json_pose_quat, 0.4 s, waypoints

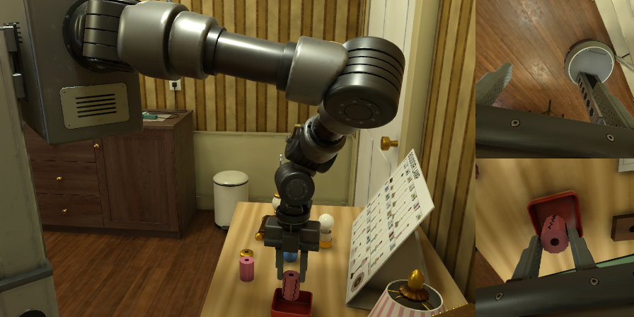R 358 -364 861, 0 0 -100, 65 -76 0, 36. L 333 477 1273, 0 0 -100, 0 -100 0, 110. Base. Camera -174 -912 1364, 56 77 -31, 81 -59 -1
{"right": {"position": [0.358, -0.364, 0.861], "rotation": [0.002, 0.938, 0.348, 0.000], "gripper": 0.036}, "left": {"position": [0.333, 0.477, 1.273], "rotation": [0.000, 1.000, 0.000, 0.000], "gripper": 0.110}, "base": [0.000, 0.000, 0.000]}

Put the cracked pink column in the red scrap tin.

{"right": {"position": [0.357, -0.365, 0.838], "rotation": [0.003, 0.938, 0.348, 0.001], "gripper": 0.032}, "left": {"position": [0.332, 0.477, 1.273]}}
